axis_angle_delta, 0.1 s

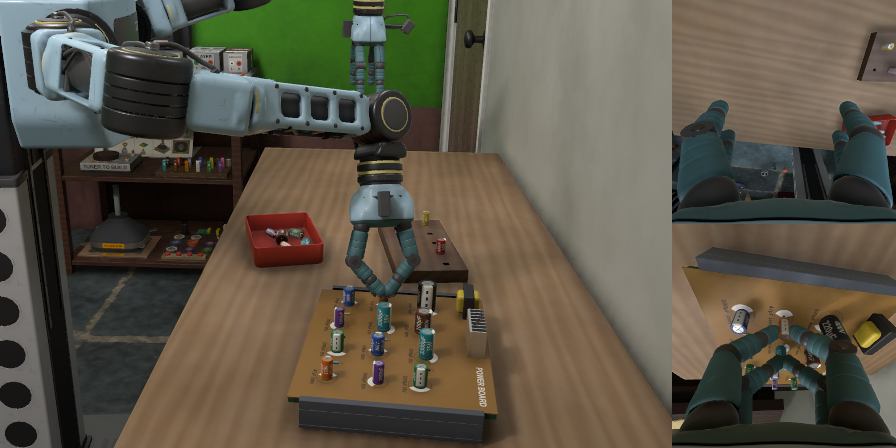R 500 -421 70, 2 -36 -93, 100 -5 4, 5, tips 19 -10 130, 19 12 131, -19 4 128, -19 -6 128. L 542 177 232, 0 0 -100, 0 -100 0, 112, tips 19 66 131, 19 -66 131, -19 -66 131, -19 66 131. Base. Camera 359 -1288 480, 8 93 -35, 100 -8 2

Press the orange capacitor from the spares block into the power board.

right position: 0.0 0.0 -0.1; rotation: 0.79 -0.27 -0.55 0.1; gripper: 0.0; thumb: 0.0 2.1 -1.1; index: 0.1 -3.6 -2.6; middle: 0.0 -2.8 -2.0; ring: 0.0 2.7 -1.9
left position: 0.0 0.0 0.0
base: 0.0 0.0 0.0
